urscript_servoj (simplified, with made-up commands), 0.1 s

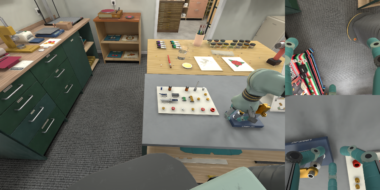R joints 103 99 -111 114 109 -101 20, 294 -565 64, 2 -12 -99, 88 47 -4, 36, tips 0 -26 146, 23 13 147, -22 13 146. L joints 3 135 5 100 -79 109 -115, 336 443 397, 0 0 -100, 0 -100 0, 142, tips 0 82 147, 71 -41 147, -71 -41 147. Torso joints 408. Base. Head -18 45. Camera 100 -26 565, 67 -22 -71, -31 -95 0
right: servoj([1.7911, 1.7318, -1.9341, 1.9944, 1.8949, -1.7600, 0.3431])
right: rq_move(190)
right: set_thumb([0.000, -0.026, 0.146])
right: set_index([0.023, 0.013, 0.147])
right: set_middle([-0.022, 0.013, 0.146])
left: servoj([0.0546, 2.3559, 0.0893, 1.7383, -1.3867, 1.9074, -2.0028])
left: rq_move(0)
left: set_thumb([0.000, 0.082, 0.147])
left: set_index([0.071, -0.041, 0.147])
left: set_middle([-0.071, -0.041, 0.147])
set_torso([0.408])
set_base([0.000, 0.000, 0.0000])
set_head([-0.3155, 0.7861])

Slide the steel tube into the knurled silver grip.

right: servoj([1.7818, 1.7505, -1.8792, 2.0824, 1.9445, -1.8370, 0.4378])
right: rq_move(191)
right: set_index([0.022, 0.013, 0.147])
right: set_middle([-0.023, 0.013, 0.146])
left: servoj([0.0556, 2.3558, 0.0889, 1.7389, -1.3867, 1.9076, -2.0027])
set_base([0.000, 0.000, 0.0001])
set_head([-0.3137, 0.7856])
